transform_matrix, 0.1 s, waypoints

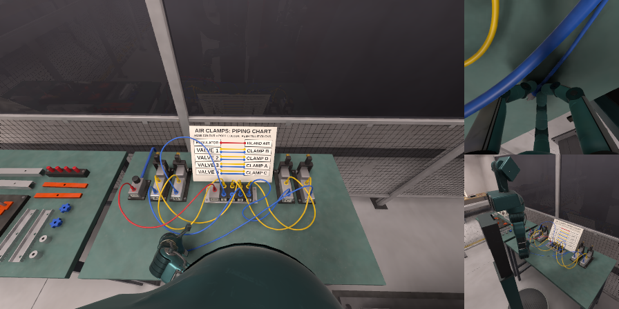R 212 272 15, 0 0 -100, -82 -57 0, 5, tips 0 -19 152, 7 4 150, -5 3 148. Base. Head 13 51. Camera 104 17 869, 61 14 -78, 22 -97 0
matrix: 0.571 -0.821 0.000 0.212 -0.821 -0.571 -0.003 0.272 0.003 0.001 -1.000 0.015; gripper: 0.005; thumb: 0.000 -0.019 0.152; index: 0.007 0.004 0.150; middle: -0.005 0.003 0.148
base: 0.000 0.000 0.000
head: 0.225 0.889

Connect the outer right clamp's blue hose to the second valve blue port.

matrix: 0.573 -0.820 0.001 0.212 -0.820 -0.573 -0.002 0.272 0.003 0.000 -1.000 0.014; gripper: 0.021; thumb: 0.000 0.010 0.135; index: -0.020 -0.012 0.125; middle: 0.022 -0.013 0.125
head: 0.241 0.889
